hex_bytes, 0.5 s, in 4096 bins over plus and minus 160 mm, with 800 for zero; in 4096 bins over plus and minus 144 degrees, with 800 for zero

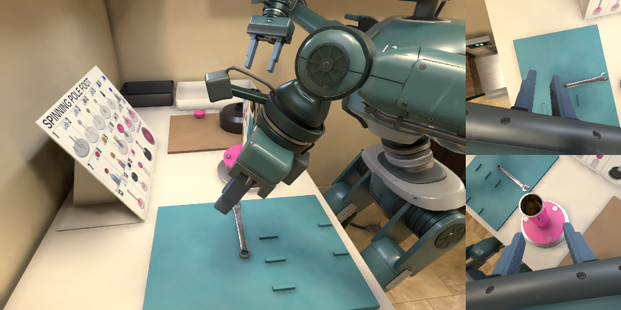R 71 181 755, -29 84 -46, -85 -1 52, 54. L -5 242 294, -48 87 14, 30 1 95, 21. Base. Camera 477, 0 52 86, 100 0 0

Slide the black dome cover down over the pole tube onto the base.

3C1B308798008807FE601800800800800800800CEE800800800
